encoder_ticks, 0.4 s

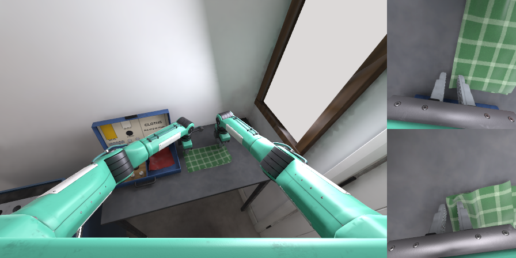R joints 50 6 -54 34 44 -72 96, 715 -159 17, -1 0 -100, -96 -27 1, 22. L joints 50 3 -68 45 49 -73 -35, 666 43 20, 0 0 -100, -96 -27 0, 22. Torso joints 841. Base. Head 0 49. Camera 135 -1 828, 65 0 -76, 0 -100 0
2620,2119,1434,2437,2549,1224,3145,22,2615,2087,1271,2556,2606,1216,1649,22,841,0,0,2048,2049,2609

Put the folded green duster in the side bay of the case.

2621,2171,1440,2546,2556,1155,3198,31,2628,2096,1286,2630,2598,1156,1864,34,841,0,0,2048,2050,2608
